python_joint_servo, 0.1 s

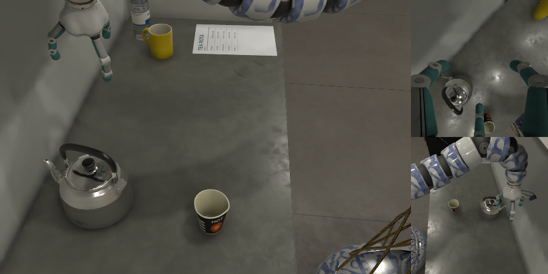R joints 23 16 -23 18 -52 -38 163, 853 -283 1053, 10 -28 -95, -99 -5 -9, 122, tips 0 -69 147, 60 34 147, -60 34 147. Torso joints 732. Camera 689 497 1529, -8 -72 -69, -99 11 0
arm.servo_j([0.397, 0.284, -0.396, 0.309, -0.905, -0.667, 2.839])
arm.gripper.move(0.122)
arm.move_thumb(0.000, -0.069, 0.147)
arm.move_index(0.060, 0.034, 0.147)
arm.move_middle(-0.060, 0.034, 0.147)
torso.move(0.732)

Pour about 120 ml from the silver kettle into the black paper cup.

arm.servo_j([0.498, 0.260, -0.461, 0.329, -0.907, -0.660, 2.690])
arm.gripper.move(0.104)
arm.move_thumb(0.000, -0.063, 0.147)
arm.move_index(0.049, 0.029, 0.147)
arm.move_middle(-0.049, 0.029, 0.147)
torso.move(0.730)
